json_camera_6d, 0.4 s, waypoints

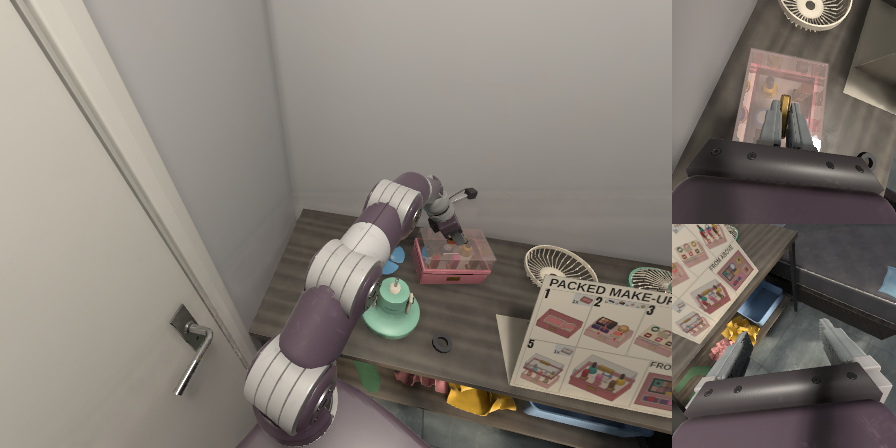R 497 494 281, 68 19 71, 47 63 -62, 94. L 366 42 884, 60 57 56, 0 70 -71, 13. Base. Head 42 46. Camera 808, 0 -69 -72
{"right": {"position": [0.497, 0.494, 0.281], "rotation": [0.569, -0.749, -0.339, 0.467, 0.634, -0.617], "gripper": 0.094}, "left": {"position": [0.366, 0.042, 0.884], "rotation": [0.804, -0.427, -0.415, 0.004, 0.701, -0.714], "gripper": 0.013}, "base": [0.000, 0.000, 0.000], "head": [0.726, 0.803]}

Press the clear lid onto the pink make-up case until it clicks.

{"right": {"position": [0.498, 0.495, 0.281], "rotation": [0.568, -0.749, -0.341, 0.467, 0.634, -0.616], "gripper": 0.094}, "left": {"position": [0.364, 0.044, 0.884], "rotation": [0.802, -0.428, -0.416, 0.005, 0.702, -0.713], "gripper": 0.000}, "base": [0.000, 0.001, 0.000], "head": [0.725, 0.803]}
